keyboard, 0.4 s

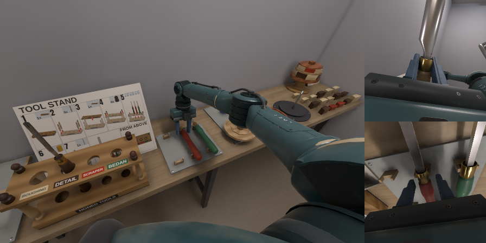R 5 521 508, 1 96 -27, 90 10 41, 46. L -439 18 50, 55 -32 77, 81 -1 -59, 26. Base. Head -25 42. Camera 524, 0 67 74, 100 0 0

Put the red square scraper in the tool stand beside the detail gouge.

R> x40 L> x26
